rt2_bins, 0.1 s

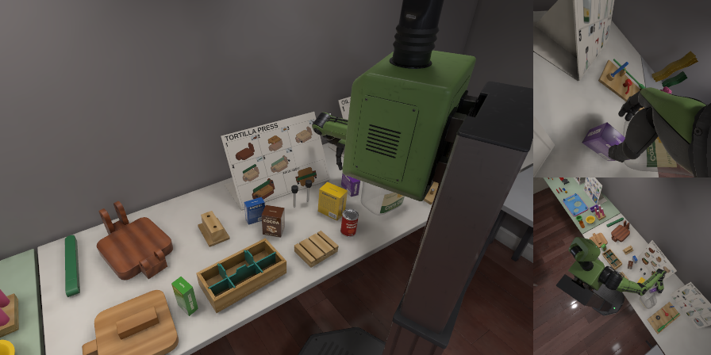R 337 -510 849, -22 13 -97, -60 -80 3, 58, tips 15 11 124, 24 83 126, 6 83 125, -10 40 66. Base. Camera -113 632 1668, 49 -64 -59, -81 -59 -3

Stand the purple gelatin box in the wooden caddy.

0 128 128 121 130 126 129 102 128 128 128 128 128 128 128 128 128 128 128 128 128 128 128
